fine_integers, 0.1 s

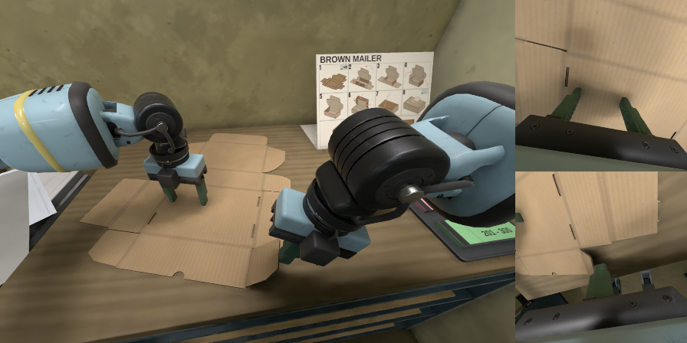R 378 -52 58, 4 30 -95, -15 -94 -30, 0. L 544 163 15, 1 0 -100, -16 -99 0, 70. Base. Head -1 40. Camera 234 -3 355, 77 -1 -64, -2 -100 0
37803,-5168,5783,-28255,2229,-292,0,54385,16290,1487,31314,-2477,205,6996,0,0,0,-175,6954

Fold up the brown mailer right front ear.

38476,-1701,6460,-27958,2224,-236,47,54355,16274,505,31325,-2438,128,7000,-7,8,-2,-177,6933
